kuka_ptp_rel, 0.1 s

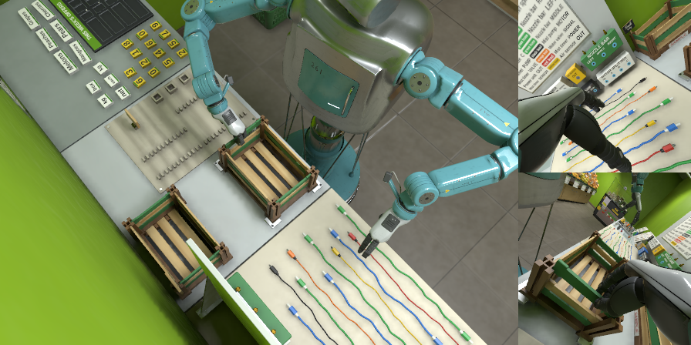R joints 48 53 -57 114 84 -60 -30, 389 -146 142, 0 5 -100, 19 98 5, 1, tips 15 39 124, 25 55 125, 6 55 125. L joints 34 92 -40 127 60 -53 47, 407 389 219, 0 0 -100, -100 0 0, 96, tips 15 12 123, 21 -106 124, 4 -106 125. Torso joints 411. Base. Camera 868 335 1476, -30 -24 -92, -64 77 0

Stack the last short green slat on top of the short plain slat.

R: PTP_REL {A1 -0.43, A2 0.18, A3 -0.15, A4 0.43, A5 -1.05, A6 0.63, A7 0.37}
R: GRIP(0.0)
